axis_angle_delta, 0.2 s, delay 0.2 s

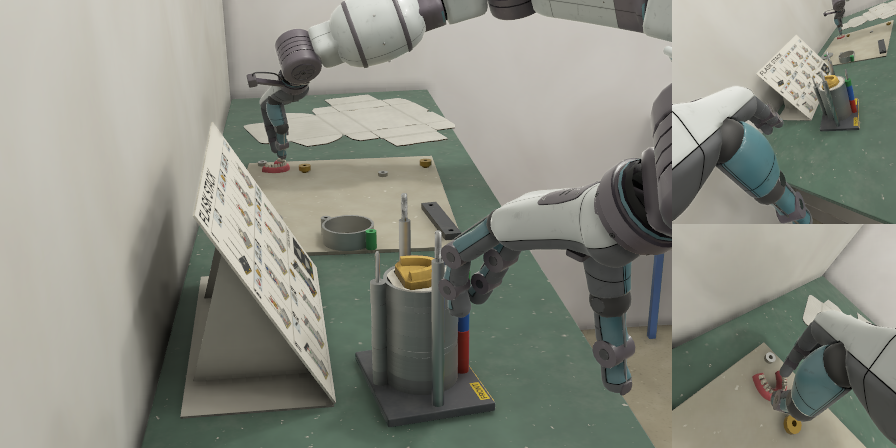R 800 -763 63, 0 -3 -100, 29 -96 3, 11, tips 21 36 153, 23 80 155, 9 54 93. L 551 501 262, 3 -23 -97, -66 73 -19, 119, tips 22 14 152, 30 -130 154, 6 -130 154. Base. Camera 734 1163 620, -3 -93 -36, -100 4 -4

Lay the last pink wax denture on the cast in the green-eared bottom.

right position: 0.0 0.1 -0.5; gripper: 1.1; thumb: 0.0 0.0 0.0; index: 0.0 0.0 0.0; middle: 0.0 0.0 -0.1
base: 0.0 0.0 0.0
